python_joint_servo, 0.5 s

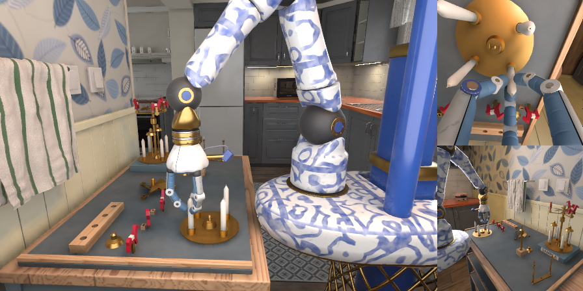R joints -26 16 -8 126 5 39 -50, 393 119 909, -1 1 -100, 42 91 1, 8, tips 0 -11 146, 12 7 146, -10 5 146. Torso joints 516. Camera 321 668 1191, 1 -97 -25, -100 -1 -1
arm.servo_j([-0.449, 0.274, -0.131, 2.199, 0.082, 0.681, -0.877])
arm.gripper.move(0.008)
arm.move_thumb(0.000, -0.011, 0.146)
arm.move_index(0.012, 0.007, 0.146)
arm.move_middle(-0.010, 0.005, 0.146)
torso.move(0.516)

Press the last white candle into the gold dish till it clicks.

arm.servo_j([-0.448, 0.185, -0.138, 2.158, 0.057, 0.810, -0.862])
arm.gripper.move(0.020)
arm.move_thumb(0.000, -0.019, 0.146)
arm.move_index(0.018, 0.010, 0.146)
arm.move_middle(-0.016, 0.009, 0.146)
